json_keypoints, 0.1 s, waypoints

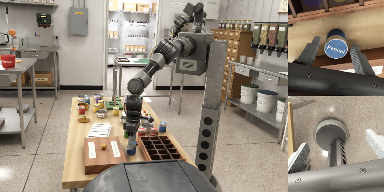R 319 -379 383, 0 0 -100, -48 -88 0, 110. L 135 806 54, 0 0 -100, -24 97 0, 60. Base. Camera -357 1881 625, 37 -89 -26, -92 -40 6
{"right": {"points": [319.4, -379.5, 502.8, 350.3, -322.3, 382.8, 288.0, -436.4, 382.8]}, "left": {"points": [134.5, 805.6, 174.2, 125.1, 844.3, 54.2, 144.3, 766.8, 54.2]}, "base": [0.0, 0.0, 0.000]}

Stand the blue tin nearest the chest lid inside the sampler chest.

{"right": {"points": [319.7, -379.7, 502.7, 349.8, -322.4, 382.6, 288.2, -436.9, 382.9]}, "left": {"points": [134.9, 805.9, 175.0, 128.2, 832.2, 54.9, 141.4, 779.0, 55.0]}}
